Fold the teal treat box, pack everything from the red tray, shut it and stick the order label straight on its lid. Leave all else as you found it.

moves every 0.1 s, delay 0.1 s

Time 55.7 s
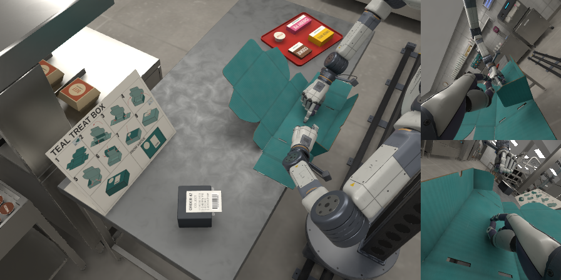C554 R606792498484596479436474428000t533578595i529610621m505540564r490537559l478537554e671693561 L585766444502584555458550425000t533422594i529391621m506460564r490463559l478463555e576689336

Ri499480505 L490500477484478469500
L490498477483477467500
L490496479483477468500
Ri500480505 L490494481483477468500
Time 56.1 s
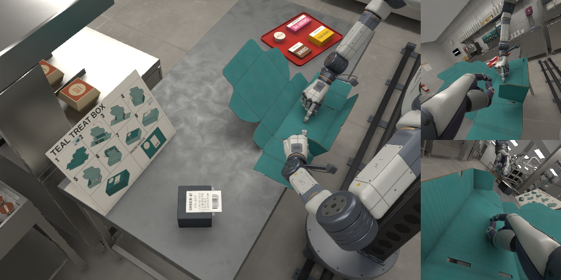C554 R606792498484596479436474428000t533578595i529610622m505540564r490537559l478537554e672693561 L583765433527588540507540408000t533422594i529391621m506460564r490463559l478463555e576681332

L490493484484479470500
L487494488486482474500
L482498494489485479500e489483508
L470505502493490486500
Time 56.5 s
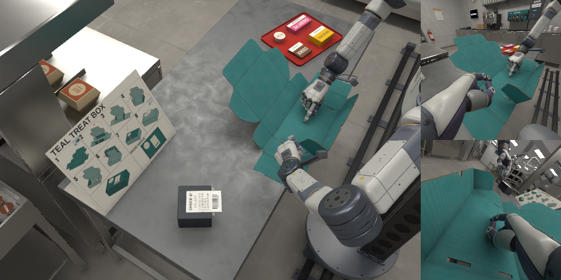C554 R606792498484596480436474428000t533578595i529610622m505540564r490537559l478537554e672693561 L579763426551579534544510411000t533422594i529391621m506460564r490463559l478463555e575672331

Ri500480504 L458513509495495492500
L449519514497498496500
L445522517
L450525517
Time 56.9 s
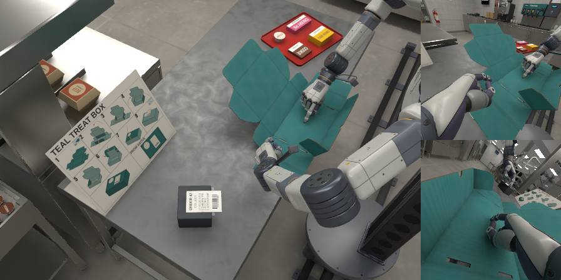C554 R606792498484597480436474428000t533578595i529610621m505540564r490537559l478537554e671693561 L561768429557575533551499414000t533422594i529391621m506460564r490463559l478463555e567672341

L459527516
L472530515
L482533515
L496528516
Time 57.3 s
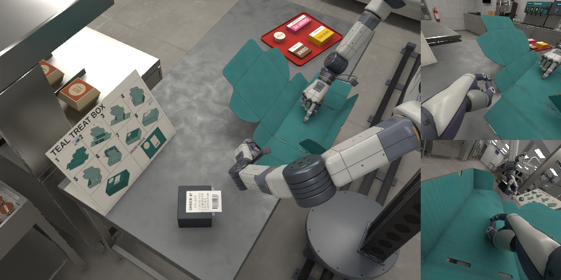C554 R606792498484597480436474428000t533578595i529610621m505540564r490537559l478537554e671693561 L545780436557575533551499414000t533422594i529391621m506460564r490463559l478463555e560681356

Ri499480505 L507518518
L514507516
L519498513
L520488504
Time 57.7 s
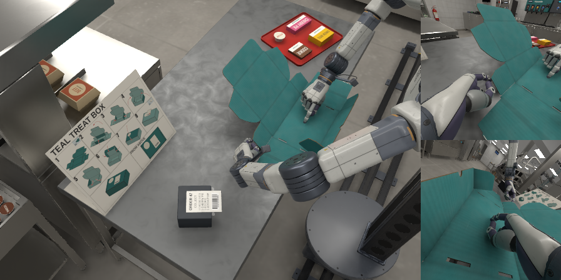C554 R606792498484597480436474428000t533578595i529610621m505540564r490537559l478537554e671693561 L549786442557575533551499414000t533422594i529391621m506460564r490463559l478463555e560688363

L521479497
L524476495
L527477499501500501500
Ri499479506 L530482505501501503500
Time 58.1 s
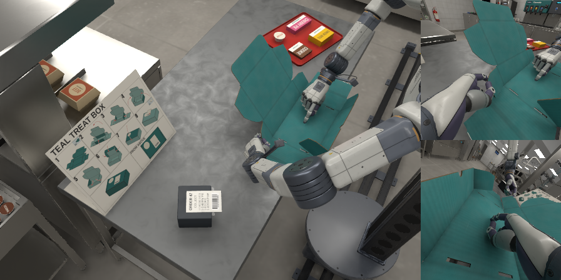C554 R606792498484597480436474428000t533578595i529610621m505540564r490537559l478537554e671693561 L558778442556576533552500414000t533422594i528390621m506460564r490463559l478463555e561683356

L531489511502502505500
L530496517502502506500
Ri500479505 L528502522502502507500
Ri500480505 L523508527502502507500i502500501
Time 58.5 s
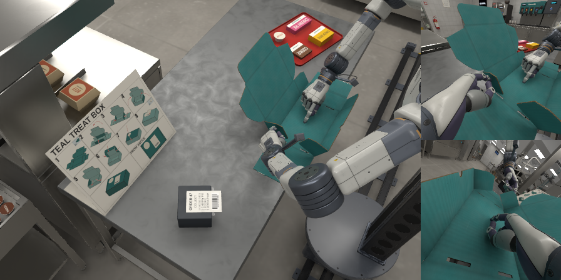C554 R606792498484596479436474428000t533578595i529610622m505540564r490537559l478537554e671693561 L570774447551579534550505414000t533422594i528390621m506460564r490463559l478463555e563682350

L517514530501501507500
L510519531501501506500
L503522530502501506500i501498499
L498520524501501504500i500499499
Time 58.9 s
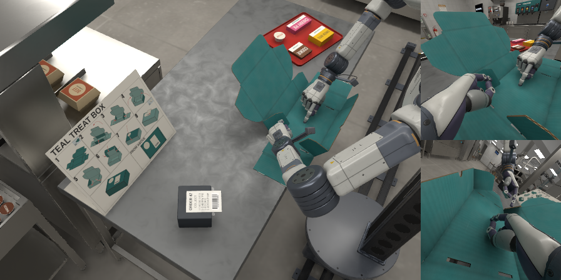C554 R606792498484596480436474428000t533578595i529610622m505540564r490537559l478537554e671693561 L576780459544583535547512413000t533422594i530390622m506460564r490463559l478463555e565692355

L496516517
L496509509i499499499
Ri500481504 L498503503i499501500
L496493498500500500500
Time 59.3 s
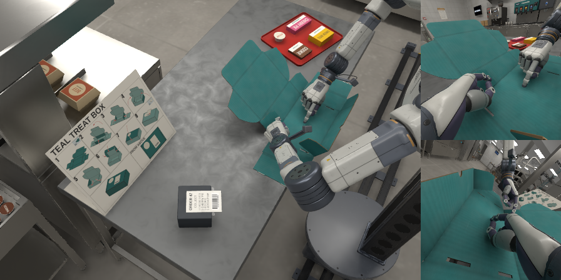C554 R606792498484596479436474428000t533578595i529610622m505540564r490537559l478537554e672693561 L575785465542584535546513412000t533422594i530389621m506460564r490463559l478463555e565699362

Ri500480504 L493484496501502499500
L491476493501503498500
L491471491501503497500i499500500
L497466489501503497500
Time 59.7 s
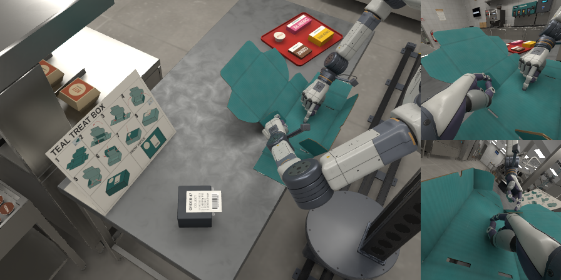C554 R606792498484597480436474428000t533578595i529610621m505540564r490537559l478537554e671693561 L573778463544583535544514411000t533422594i529390621m506460564r490463559l478463555e563694361

Ri499480505 L506463489501502499500
L511468486504501504500
L512477482507500509500
L509486481509500511500
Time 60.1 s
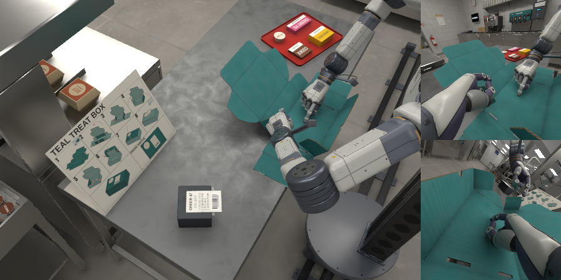C554 R606792498484596479436474428000t533578595i529610621m505540564r490537559l478537554e671693561 L575764457543582538542519411000t533422594i528390621m506460564r490463559l478463555e562683353

L505493484508500511500
L503497486508499511500
L502497487508499510500
Ri499479506 L502498486508500510500
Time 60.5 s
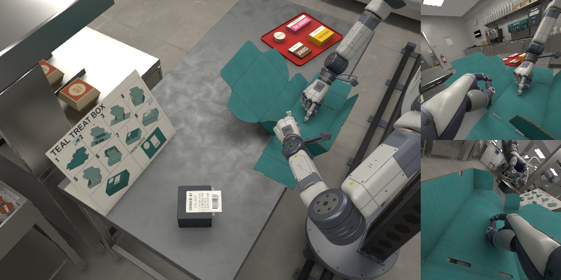C554 R606792498484597480436474428000t533578595i529610621m505540564r490537559l478537554e671693561 L577760451528583548538536415000t533422594i528390621m506460564r490463559l478463555e575689338

L500500488511505510500
L498503492515511509500
Ri500479505 L494508504518520504500
L492512515518527500500
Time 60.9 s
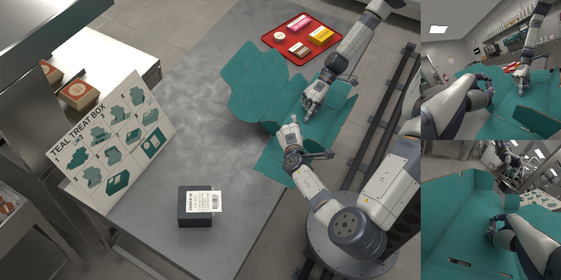C554 R606792498484597480436474428000t533578595i528610622m505540564r490537559l478537554e671693561 L578760447523577559522555420000t533422594i528390621m506460564r490463559l478463555e586696330

L490513523516533499500
L491510525512534501500
L490498522497527510500
L489486516482517521500
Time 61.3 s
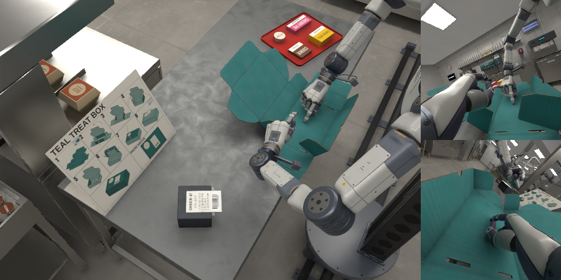C554 R606792498484596479436474428000t533578595i529610622m505540564r490537559l478537554e672693561 L575764455549566557486571430000t533422594i528390621m506460564r490463559l478463555e577707350

L489478513474509528500
L492477512473505529500
L494476514475504528500
Ri499480504 L495478514477503525500
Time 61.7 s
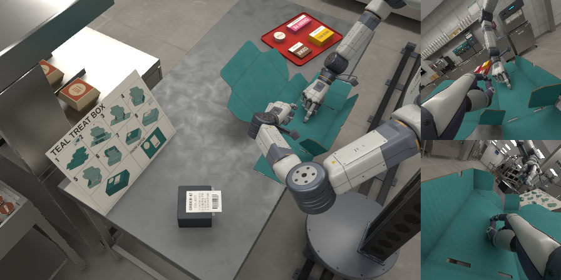C554 R606792498484597480436474428000t533578595i529610622m505540564r490537559l478537554e671693561 L570757459523595521456530415000t533422594i528390621m506460564r490463559l478463555e563690357

L496484512483502518500
L497490508489501512500
L498495504494501506500
L499499501
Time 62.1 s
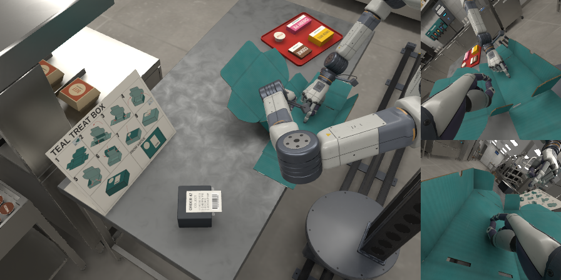C554 R606792498484596479436474428000t533578595i529610621m505540564r490537559l478537554e671693561 L568751463500600499450499413000t533422594i528390621m506460564r490463559l478463555e555674367

hold
L500501501500500500500
hold
Ri500479505
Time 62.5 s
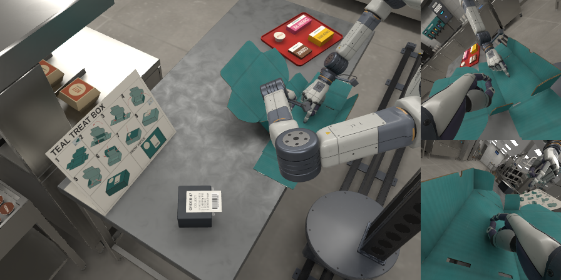C554 R606792498484597480436474428000t533578595i529610621m505540564r490537559l478537554e671693561 L568751463500600498450498414000t533422594i528390621m506460564r490463559l478463555e554673368

hold
Lt500506508i499500501m500501504r500500501
Lt497527523i497501502m500500522r500505511l501502503
Lt490564532i494505503m499474553r499491546l502503526
Lt487574521i494504502m498441554r498453561l498480549
Lt487555506i496503501m499443534r498434547l493440545
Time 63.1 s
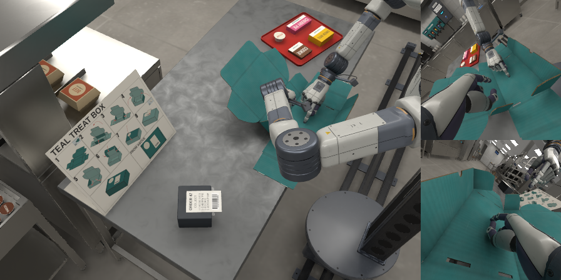C554 R606792498484597480436474428000t533578595i529610621m505540564r490537559l478537554e671693561 L568751463500600498450499414009t530450619i525391623m505459592r490468577l480466563e554673368

Ri499479506 Lt491534495m500465508r499442516l493434520
Lt495516496m500482500l498459498
Lr500488498l500487495
Ri499479505 Ll500493496
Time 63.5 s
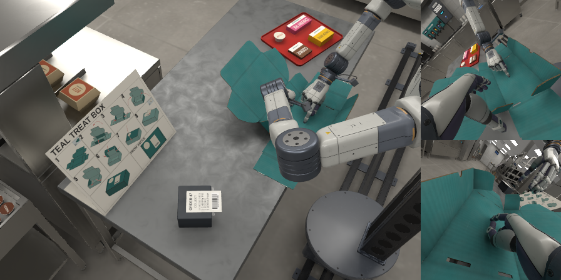C554 R606792498484597479436474428000t533578595i529610621m505540564r490537559l478537554e671693561 L568751463500600498450498414096t516510624i521394624m504400626r488398623l472403606e554673368

Ri499480505
L498504501t500489501i500516501m500511500r500511499l500506503
L498510501l500507504
L498519501500500501500t500486501i500512500m500511500r499510499
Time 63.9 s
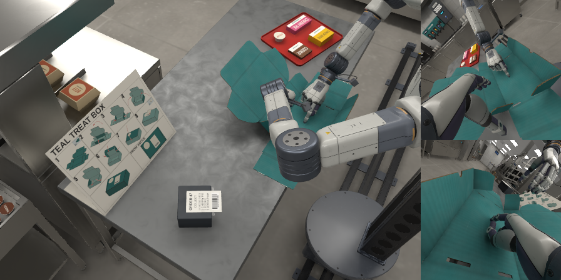C554 R606792498484596479436474428000t533578595i529610622m505540564r490537559l478537554e671693561 L568751463500600498450498414096t515510624i521399625m504397626r488397622l472398603e554673368

L497528502t500488500i500511500m500512500r499512500l500509503
L497533502t500487500i500505500m500512500r500513500l500511503
L498534501t500495500i500505500m500511500r500511500l500509502
Ri500481504 L499529500t500496500i500504500m500505500l500506500
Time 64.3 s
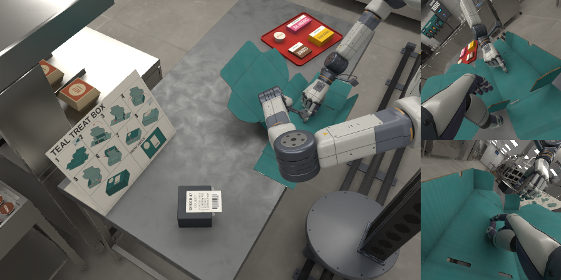C554 R606792498484596479436474428000t533578595i529610622m505540564r490537559l478537554e671693561 L567762463499600498450498414062t515492624i521416625m504414626r487414621l472411609e555679371

L500522501t499500500i500501500m500500499
L500514501t500493500i500503500m500501500l500502500
Ri500480505 L499507501t500497500m500502500
Lt500492500i500505500m500503500
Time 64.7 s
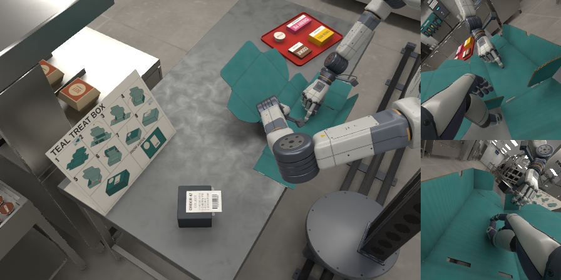C554 R606792498484597480436474428000t533578595i529610621m505540564r490537559l478537554e671693561 L567771463499600498450498414055t515488624i521419625m504418625r487419621l472417609e556684373

Lt500501500i500501500m500501500
Lt500501500i500499500
Lt502488500i501505501m500489501r500489500
Lt501485500i502510499r501489500
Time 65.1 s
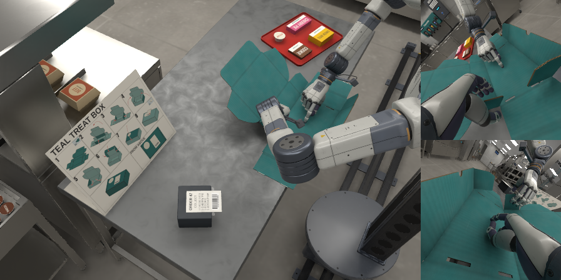C554 R606792498484597480436474428000t533578595i529610621m505540564r490537559l478537554e671693561 L567772463499600498450498414049t515485625i521421625m504420625r487419621l472418609e556684373

Lt502482499i502511499m500489501r501489500
Lt502482497i500511498m500489500r500491500
Ri499479505 Lt502482496i499510497m500489499r500493500
Lt502483496i499510497m500489499r500494500
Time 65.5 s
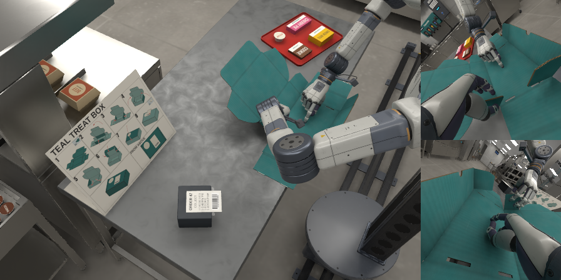C554 R606792498484597480436474428000t533578595i529610621m505540564r490537559l478537554e671693561 L567772463499600498450498414031t517465624i523433625m504406627r488406622l472418609e556684373

Lt502488497i499510496m500492499r500495500
Lt502489496i499510496r500496500
Lt502485494
Lt501483493
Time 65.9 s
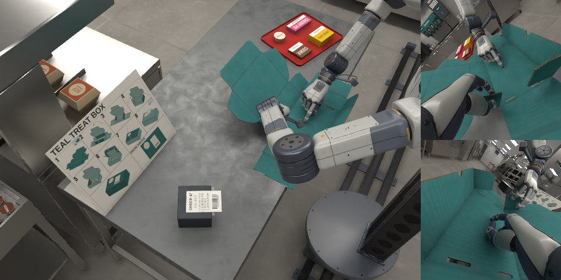C554 R606792498484597480436474428000t533578595i529610621m505540564r490537559l478537554e671693561 L567772463499600498450498414021t519453622i522440622m504394625r488398622l472418609e556684373

Lt501482492
Lt500484493
Lt499487494
L501501500
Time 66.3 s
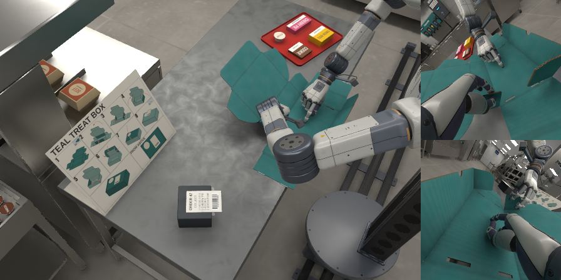C554 R606792498484597480436474428000t533578595i529610621m505540564r490537559l478537554e671693561 L567772463499600498450498414019t519450621i522438623m504394625r488398622l472418609e556684373

Ri499478505 L505502498
L510505494
L514508491
L516511490500499499500
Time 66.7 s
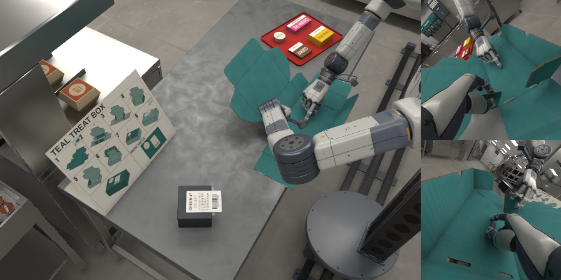C554 R606792498484597479436474428000t533578595i529610621m505540564r490537559l478537554e671693561 L569772462499600499450498414019t518450622i522438623m504394625r488398622l472418609e556684372

L516514491
L514516492
L512518494
Ri499479506 L509518495500501500500
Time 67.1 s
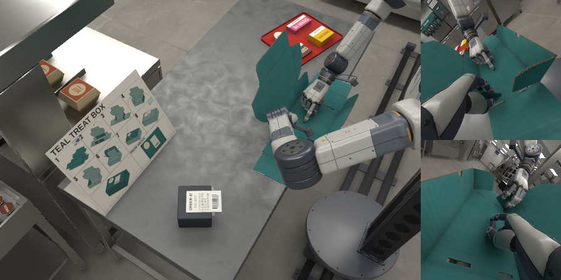C554 R606792498484597479436474428000t533578595i529610621m505540564r490537559l478537554e671693561 L575778458499600499451499413019t517450621i522437623m504394625r488398622l472418609e557686370

L505517498
L502516500
Ri499479505 L500514500
Ri500480505 L500516500
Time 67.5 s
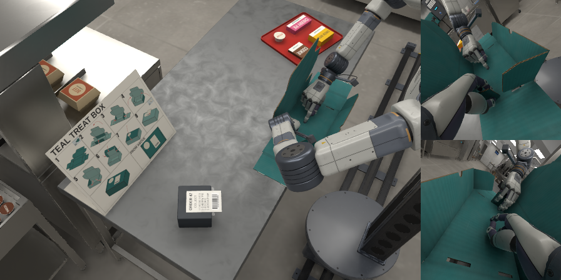C554 R606792498484596480436474428000t533578595i529610622m505540564r490537559l478537554e671693561 L577784457499600499450499413020t516451622i522438623m504394625r488398622l472418609e558690370

L500513500
hold
L500507500496500502500t499499498m499499500
Ri500481504 L500505501493500503500t499502499m499498501
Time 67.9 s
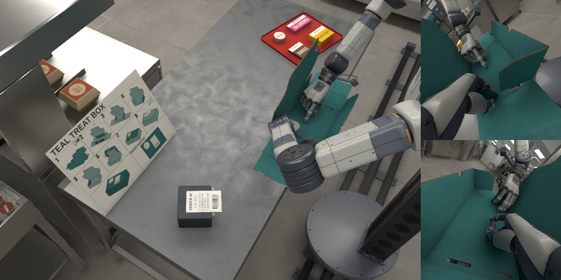C554 R606792497483597480436474428000t533578595i528610622m505540564r490537559l478537554e671693561 L578786457499600500450500413020t516451622i522439622m504394625r488398622l472418609e559692371

L500504502491501504500t499502499m499499501
L499503501491501504500t500496498m499500502
Ri500479504 L499505500493500504500t501489496
Le497496511
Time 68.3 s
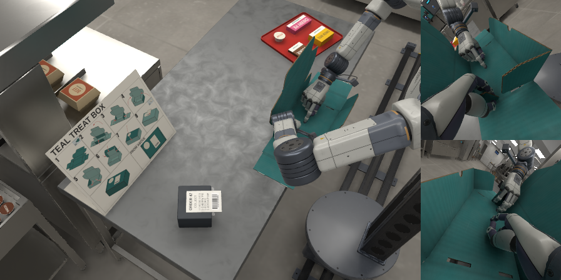C554 R606792498484597480436474428000t533578595i528610621m505540564r490537559l478537554e671693561 L578785457496600493450492414023t515458622i521444621m504395625r488398622l472418609e557689375

L498507499496500501500
hold
Ri500479505 Lm499497500
R503509502 Lm499495500
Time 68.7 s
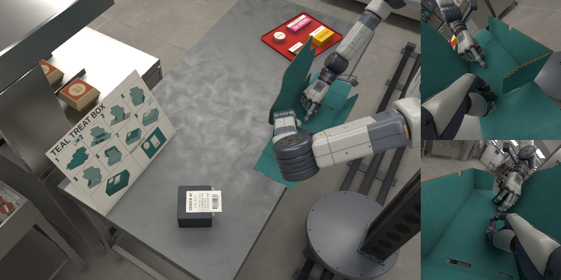C554 R606792497484597480436474428000t533578595i528609621m505540564r490537559l478537554e671693561 L578784458494600492451490414022t515456622i521443621m504395625r488398622l472418609e556687376

R502503501 Lm499494500
R502496500504499498500 Lm499495500
R503490503505499503500 L499507499
R505485509505498509500i499486503 Lm498496500
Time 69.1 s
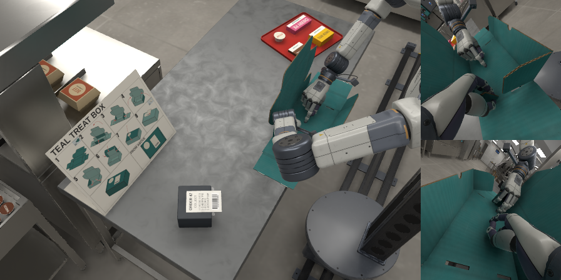C554 R606790497484597481436475427000t533578595i529602624m505540564r490537559l478537554e671691561 L578784457495600492451490414022t515456622i521443621m504394625r488398622l472418609e556687376

R512481521502499504500i500498501
R519480532497500493500i500510498
R524481542494503490500i500515496
R528485545491507492500i500515496
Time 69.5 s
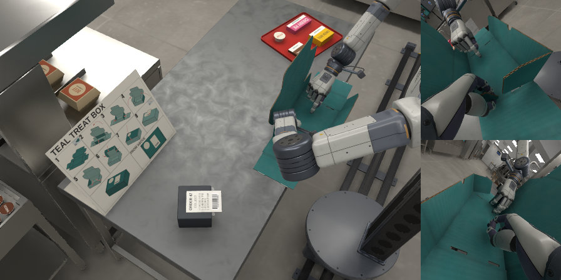C554 R611783505481597482438475426000t533578595i529593626m505540564r490537559l478537554e678683566 L578784457494599492451490414022t515456622i521443621m504395625r488398622l472418609e556687376

R534492546485514489500i500511497e538485507
R537498546479521486500e545499502
R537503543476524489500e550511497
R534505541476524495500e544516494
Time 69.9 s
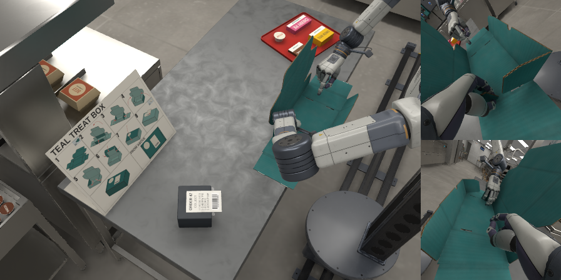C554 R624778523491593465421473445000t533578595i529609622m505540564r490537559l478537554e692676569 L578784457494599492450490414022t515456622i521443621m504394624r488398622l472418609e556687376

R527506537477522498500e530515493
R516505532480520499500
R500504530484515492500
R485501531489508485500
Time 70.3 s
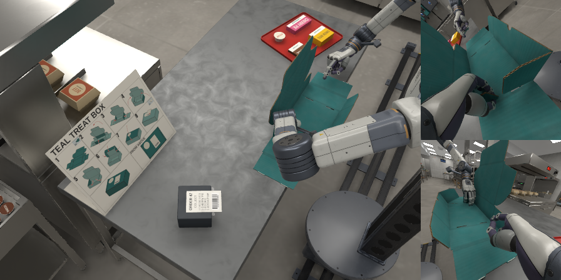C554 R635779538481579441408466484000t533578595i529610621m505540564r490537559l478537554e706682567 L578784457494599492450490414022t515456622i521443621m504395624r488398622l472418609e556687376

R473500530495501483500
R469502526500497486500e466500502
R471505512501497492500
R477507497
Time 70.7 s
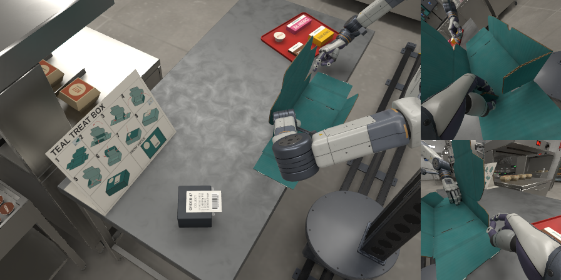C554 R627779549494575435402484491000t533578595i529610621m505540564r490537559l478537554e695682568 L578784457494599492450490414022t515456622i521443621m504394624r488398622l472418609e556687376

R484508484
R489508478501500500500
R501505477
R513502477
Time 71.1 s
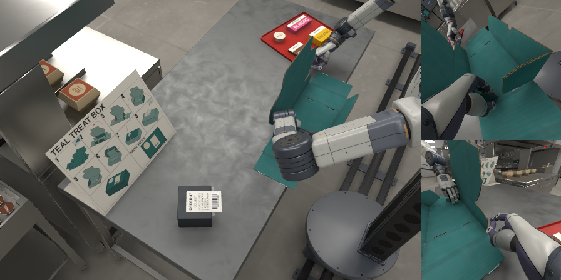C554 R620782544497576435401487490000t533578595i529610621m505540564r490537559l478537554e689685567 L578784457494599492450490414022t515456622i521443621m504394624r488398622l472418609e556687376

R521500476
R521499473
R516499468500500500500
R508498465501501500500
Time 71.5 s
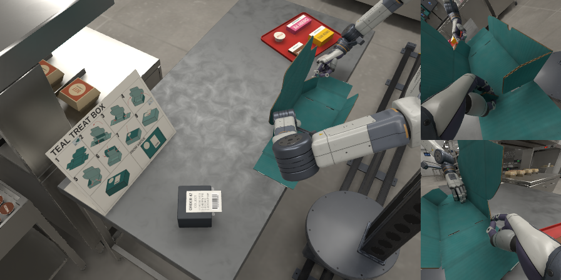C554 R627782534497576435401487490000t533578595i528611621m505540564r490537559l478537554e697683567 L578784457494600492450490414022t515456622i521443621m504395624r488398622l472418609e556687376

R500499463503503500500i501498501
R492499463504505500500i502498501
R484500467504505500500
R476500471505505501500
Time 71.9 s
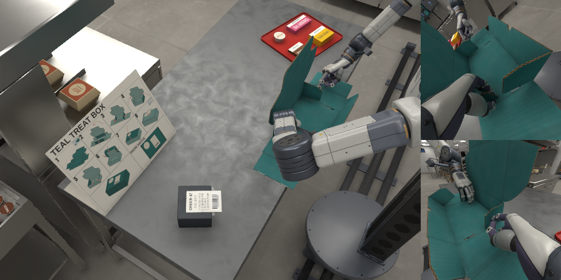C554 R628782518494579439401488494000t533578595i528610622m505540564r490537559l478537554e702685566 L578784457494600492450490414022t515456622i521443621m504395624r488398622l472418609e556687376

R470501478505505501500
R468501485505505500500
R470501493504505500500
R476501499503504500500i500501499
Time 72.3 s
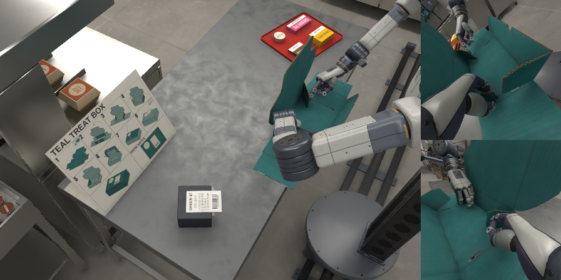C554 R617782509489583445401487500000t533578595i530609622m505540564r490537559l478537554e701692564 L578784457494600492450490414022t515456622i521443621m504394624r488398622l472418609e556687376

R486501502
hold
R504495501499499500500i499502499
R511489501
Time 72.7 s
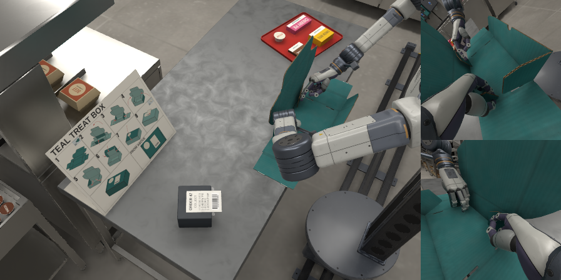C554 R611782508487584448401487503000t533578595i529608622m505540564r490537559l478537554e698695563 L578784457494600492450490414022t515456622i521443621m504394624r488398622l472418609e556687376

R517481502498498500500
R521475502497497500500
R519469500497497500500
R516466497498497501500i500501500
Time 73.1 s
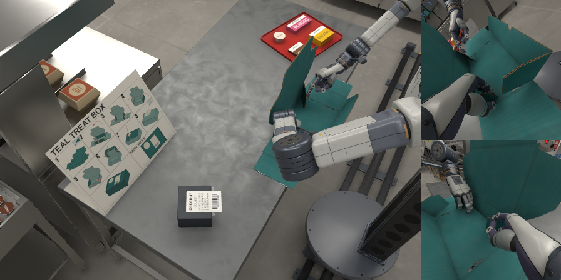C554 R617774508489583445401487501000t533578595i528609621m505540564r490537559l478537554e702688565 L578784457494600492450490414022t515456622i521443621m504394624r488398622l472418609e556687376

R515473500503496504500
R517484505507495507500
R517495509509495509500
R515502510509497511500i500499500
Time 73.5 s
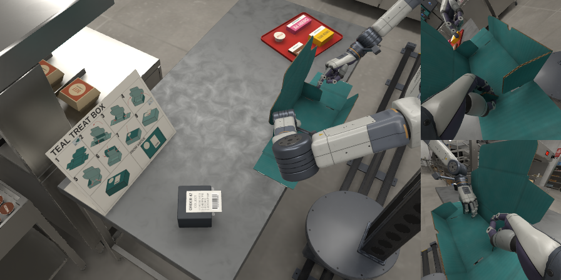C554 R624763509487584448402482495000t533578595i529611621m505540564r490537559l478537554e711678567 L578784457495600492450490414022t515456622i521443621m504394624r488398622l472418609e556687376

R514505510509498512500
R514505511509499512500e527507488
R514505512510499512500e524503489
R518505514512499513500e525499489
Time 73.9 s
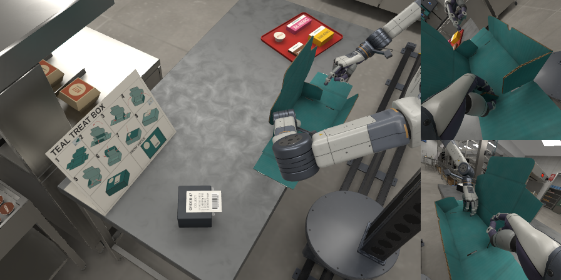C554 R630764513474587459407467488000t533578595i528609621m505540564r490537559l478537554e724681562 L578784457494600492450490414022t515456622i521443621m504395624r488398622l472418609e556687376

R522505516514500514500e523495490
R523505518515500515500
R526504522521497517500
R529504527528492520500
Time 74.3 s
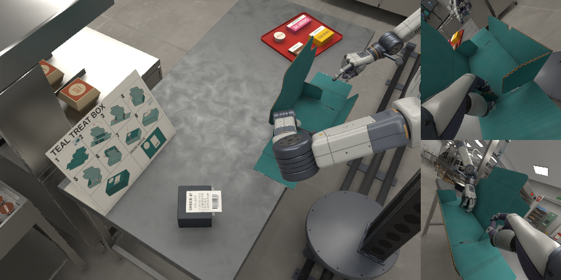C554 R638766520456586475415451480000t533578595i528609621m505540564r490537559l478537554e733679558 L578784457494600492450490414022t515456622i521443621m504394624r488398622l472418609e556687376

R530507526529488518500
R530512520526484513500
R532522509518485505500
R536533498510489499500
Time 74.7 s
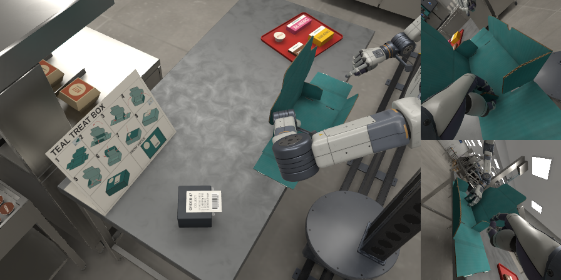C554 R650768531437577498435446447000t533578595i529609621m505540564r490537559l478537554e736675558 L578784457494600492450490414022t515456622i521443621m504394624r488398622l472418609e556687376

R536537491504495496500
R531533490500499495500
R518525487499500495500
R502518484
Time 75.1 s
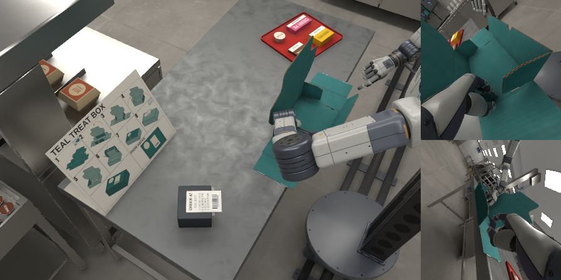C554 R665782529439579499439453436000t533578595i529609621m505540564r490537559l478537554e737680556 L578784457494600492450490414022t515456622i521443621m504394624r488398622l472418609e556687376

R489512482
R481507483
R476499492
R474491502
